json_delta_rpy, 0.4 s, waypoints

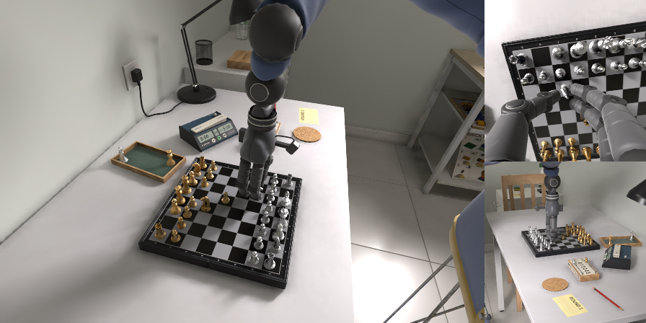R 576 -154 57, -1 -1 -100, 9 100 -1, 16, tips 0 -20 177, 15 18 179, -15 19 178. Camera 442 338 532, 26 -74 -62, -93 -36 4

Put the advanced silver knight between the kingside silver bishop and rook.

{"arm": {"position": {"x": 0.3, "y": -0.4, "z": -0.5}, "rotation": {"roll": 0.0, "pitch": -0.1, "yaw": 0.0}, "grip": 0.08, "thumb": {"thumb_x": 0.0, "thumb_y": 3.1, "thumb_z": 0.9}, "index": {"index_x": 0.0, "index_y": -3.0, "index_z": 0.9}, "middle": {"middle_x": 0.0, "middle_y": 0.4, "middle_z": -0.5}}}
